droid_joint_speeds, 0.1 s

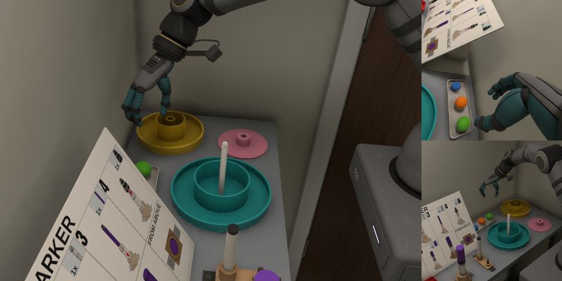R joints 10 38 -11 78 49 56 -87, 586 -56 175, -1 0 -100, 71 70 -1, 45, tips 13 12 105, 18 69 106, 3 70 105. Torso joints 523. Base. Camera 442 597 593, 3 -81 -58, -100 -8 5

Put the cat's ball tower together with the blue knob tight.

[0.12, 0.60, 0.12, -0.39, 0.08, -0.13, -0.22, 0.40, 0.000, 0.000, 0.000, 0.000, 0.000, 0.000, 0.000, 0.000, 0.000, 0.000, 0.000, 0.000, 0.00]
